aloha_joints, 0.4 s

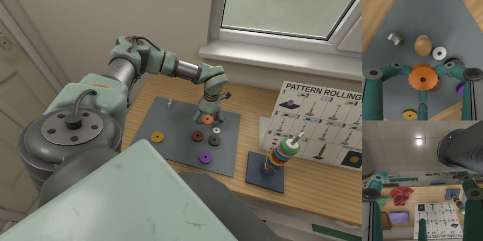R joints -13 128 21 106 -85 102 84, 385 -400 465, 0 0 -100, 0 100 0, 142, tips 0 -82 147, 71 41 147, -71 41 147. L joints 70 53 -96 92 -127 82 -56, 483 337 64, 1 -1 -100, 26 -97 1, 49, tips 0 33 137, 28 -16 136, -28 -15 136. Torso joints 446. Base. Head 48 52. Camera 75 56 694, 40 45 -79, 74 -67 0
[1.227, 0.926, -1.667, 1.612, -2.214, 1.423, -0.975, 0.34, 0.000, 0.033, 0.137, 0.028, -0.016, 0.136, -0.028, -0.015, 0.136, -0.222, 2.230, 0.367, 1.850, -1.481, 1.773, 1.468, 1.00, 0.000, -0.082, 0.147, 0.071, 0.041, 0.147, -0.071, 0.041, 0.147, 0.446, 0.000, 0.000, 0.000, 0.839, 0.916]

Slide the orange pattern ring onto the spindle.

[1.399, 0.845, -1.641, 1.803, -2.243, 1.682, -0.714, 0.24, 0.000, 0.029, 0.136, 0.022, -0.012, 0.134, -0.022, -0.012, 0.134, -0.222, 2.230, 0.367, 1.850, -1.481, 1.773, 1.468, 1.00, 0.000, -0.082, 0.147, 0.071, 0.041, 0.147, -0.071, 0.041, 0.147, 0.446, 0.000, 0.000, 0.000, 0.839, 0.916]
